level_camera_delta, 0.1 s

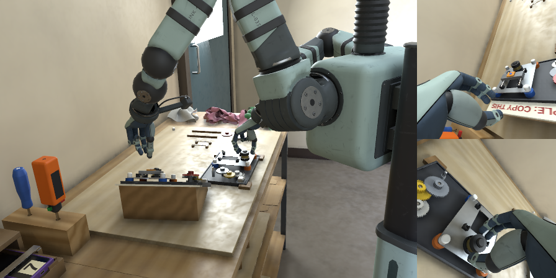R 96 461 1115, 3 100 -2, -89 4 46, 34, tips 12 17 104, 21 63 106, 5 63 105, -9 35 50. L -171 327 817, 2 100 0, 58 -1 -81, 20, tips 12 -23 104, 20 -56 106, 5 -55 105, -8 -34 55. Base. Camera 527, -2 35 94, 100 6 0

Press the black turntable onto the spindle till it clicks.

R500500500500500500501t500499500i499500500m500500500r501499504 L500500500500500500501t500501500i500500500m500500500r500500500 B500500500
